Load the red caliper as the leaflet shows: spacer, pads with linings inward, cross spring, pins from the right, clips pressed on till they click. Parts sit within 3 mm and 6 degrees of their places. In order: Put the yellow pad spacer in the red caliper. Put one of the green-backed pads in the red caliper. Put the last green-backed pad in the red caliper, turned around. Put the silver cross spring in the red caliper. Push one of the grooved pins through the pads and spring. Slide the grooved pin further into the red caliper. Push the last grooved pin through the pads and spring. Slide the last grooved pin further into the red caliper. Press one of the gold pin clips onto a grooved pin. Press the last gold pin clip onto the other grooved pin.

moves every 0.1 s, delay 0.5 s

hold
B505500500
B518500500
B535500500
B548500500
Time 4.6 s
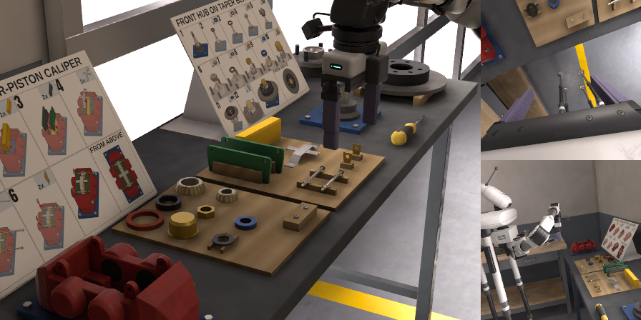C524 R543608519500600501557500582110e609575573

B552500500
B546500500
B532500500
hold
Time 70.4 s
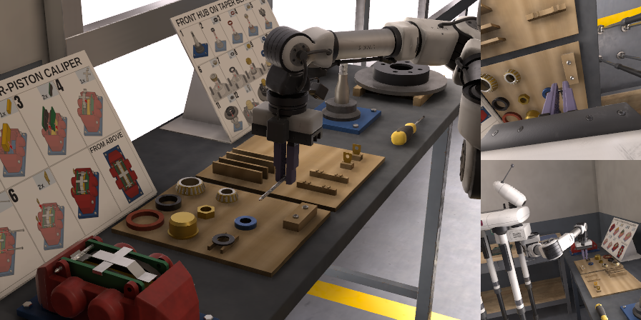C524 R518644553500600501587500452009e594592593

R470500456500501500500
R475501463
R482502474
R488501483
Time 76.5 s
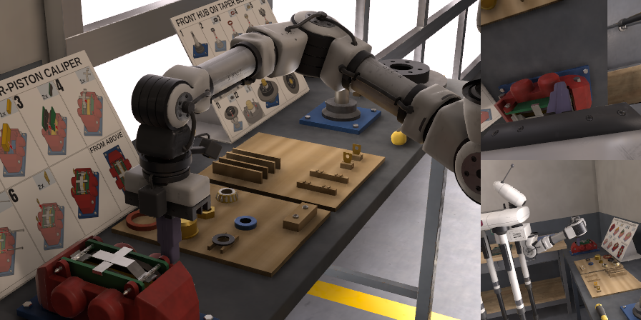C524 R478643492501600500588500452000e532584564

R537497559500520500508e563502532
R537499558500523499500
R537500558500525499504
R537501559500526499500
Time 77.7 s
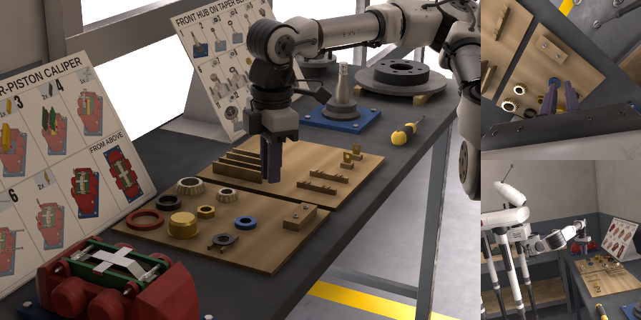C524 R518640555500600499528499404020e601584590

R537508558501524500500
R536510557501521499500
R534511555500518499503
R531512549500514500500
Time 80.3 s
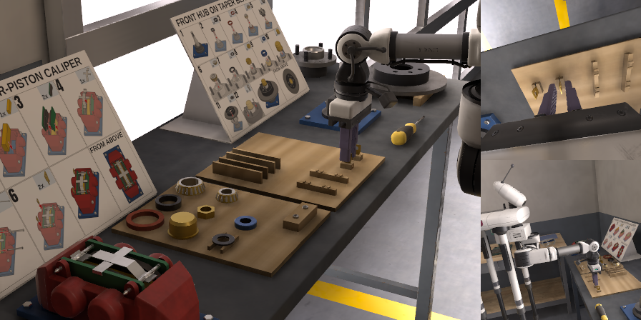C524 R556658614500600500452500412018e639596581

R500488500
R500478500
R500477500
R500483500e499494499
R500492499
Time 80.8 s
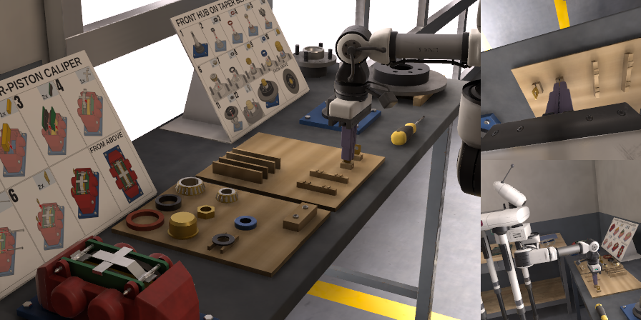C524 R556658614500600500452500412000e639596581

R500497500
hold
hold
hold
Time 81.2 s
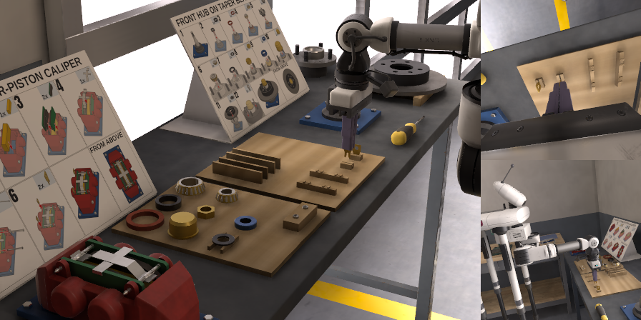C524 R556651614500600500452500412000e639592581

R491495486
R482489471
R472486455
R468486448
R464487443
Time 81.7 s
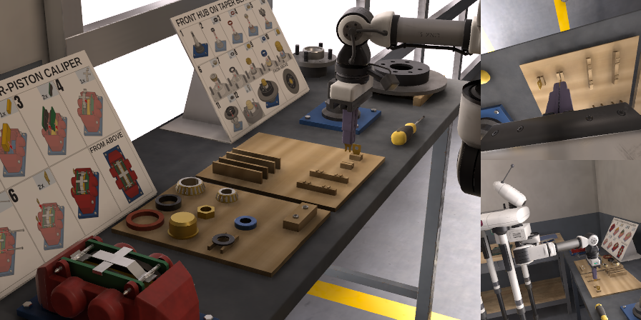C524 R556649614500600500452500412000e639592581

R464488442
R464489441499500500500
R464489441e461490511
R464490441e454503516
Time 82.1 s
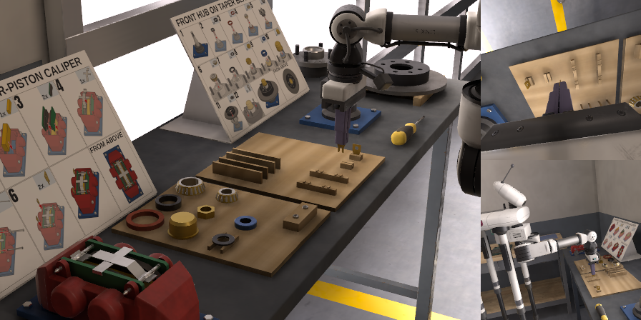C524 R546645599500600501452500412000e634587582

R464491442e449503514
R464492442e444499510
R464491442e439501507
R465491441e436497501
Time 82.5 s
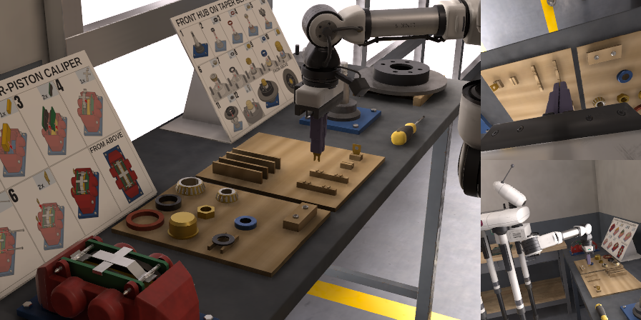C524 R534640579500600501452501412000e621581585

R464492442e435493495
R464493442500500500500e431499492
R464494441e430501486
R464494441e433497479
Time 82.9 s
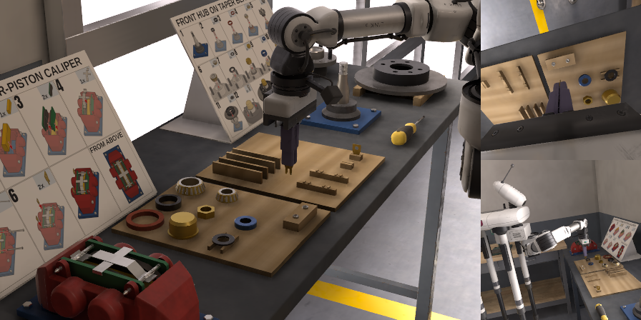C524 R519637555500600501452500412000e599582589

R464494442e433503475
R464494442e435506471
R464496442
R464497442500499500500
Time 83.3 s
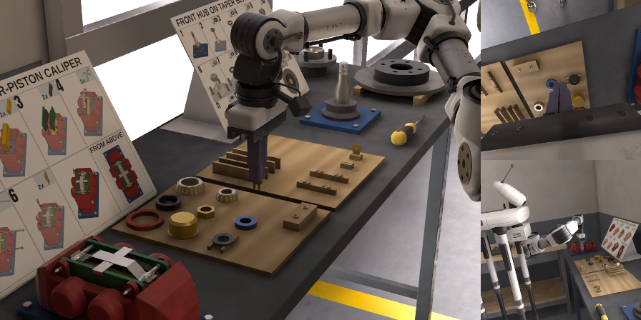C524 R505633532500600501452501412000e572581586

R464497441
R464499442
R465501445
R469503451
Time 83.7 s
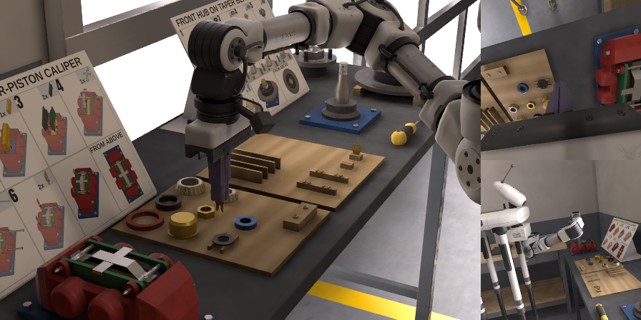C524 R489631506500600501452501412000e546581574

R473505459
R480506471
R486506481
R493505490
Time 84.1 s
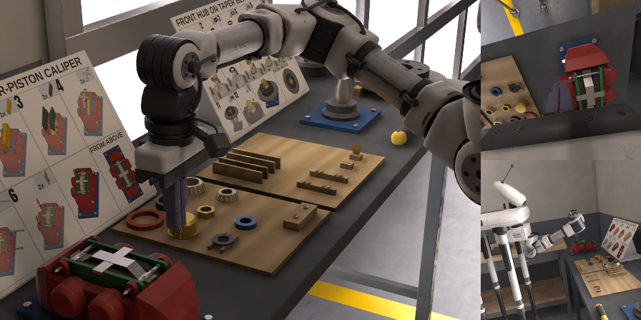C524 R477631485501600501452501412000e527579554

R496503495
R498502498
hold
hold
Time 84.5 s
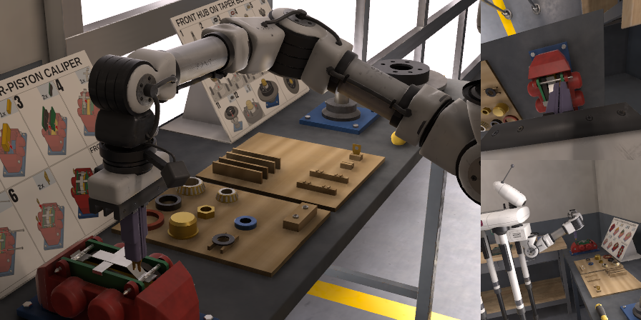C524 R467633470501600501452502412000e519580541

hold
R501504501
R501508500499500500500
R501511500
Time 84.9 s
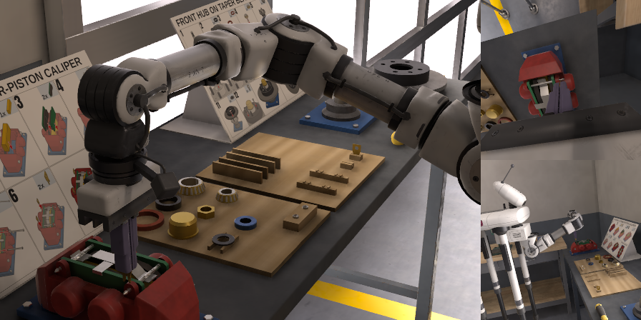C524 R466634468501600501453501412000e518581540

R500510500
R500508500
R499506499e498506501
R499507499e498507501
R500509500
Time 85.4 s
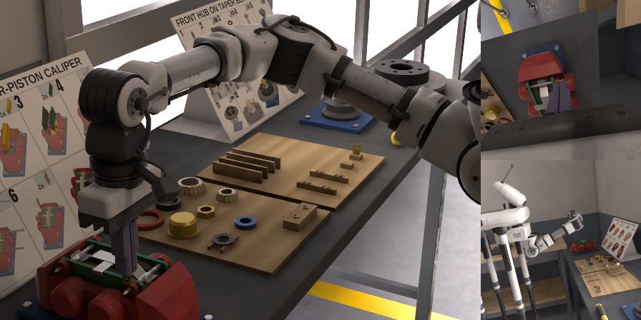C524 R466636468501600500452500412000e518582541

R500509500
R500511500
R500511500
R500510500
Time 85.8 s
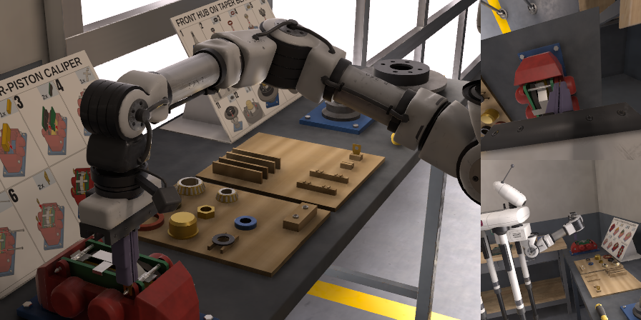C524 R466639467501600500453500412000e517584541

R500504500
R500498500
R500497500
hold
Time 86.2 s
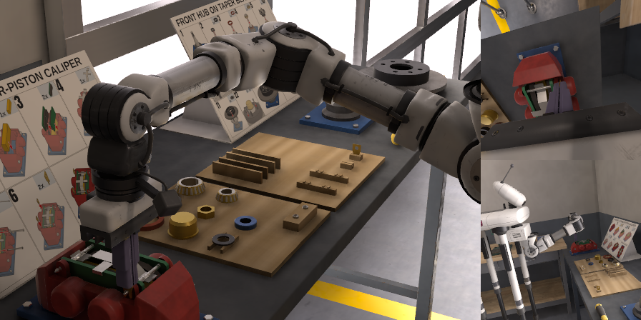C524 R466640468500600500452500412000e517584541

hold
hold
R500497500500500500516
hold
hold
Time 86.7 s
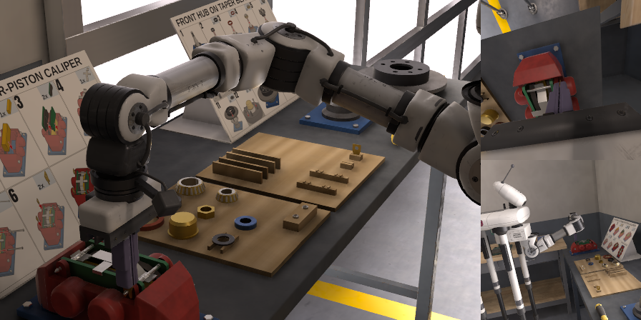C524 R466640468501600500453500412000e517584541

hold
hold
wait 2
R500490500
R502481502
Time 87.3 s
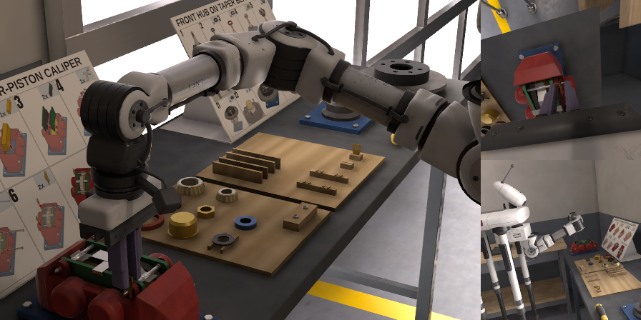C524 R466639468500600500453500412017e517583541

R509479514
R518486529
R526493545
R533496554
R536499558
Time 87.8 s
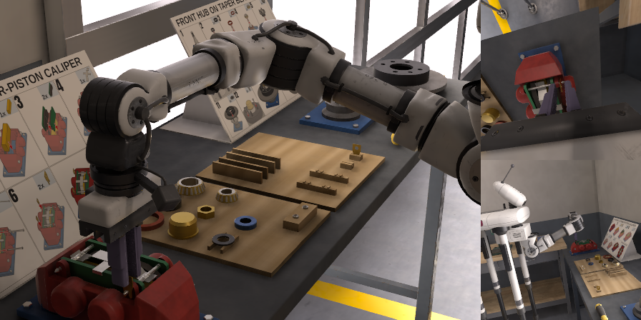C524 R466634468500600500452500412017e518582541

R537500559e546504551
R537502559e549508548
R537503560500501499503
R536504559
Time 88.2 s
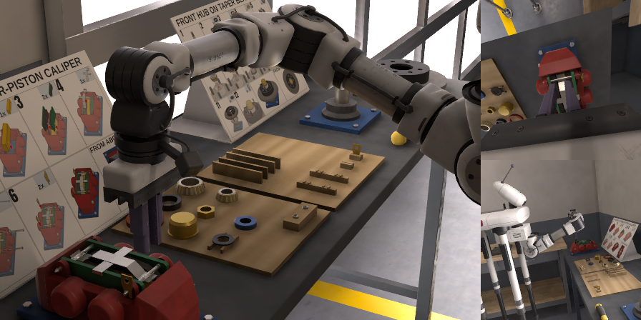C524 R475631483500600500453500412017e528579556

R536505559
R536505559
R537505560500500499505e562517526
R536506559e562519521
